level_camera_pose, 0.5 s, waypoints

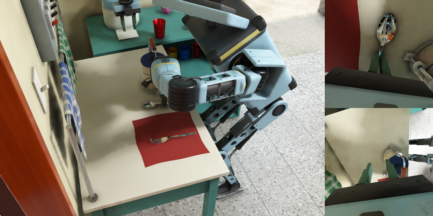R -174 740 1312, 1 100 0, 96 -1 29, 37. L -23 998 1086, 0 100 -1, -16 1 99, 7. Base. Camera 1145, -2 69 72, 100 3 0
R457685578501600500596499529037 L494749522500600499484501599007 B500500500

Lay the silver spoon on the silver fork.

R456685578 L495741518500600499484501599006
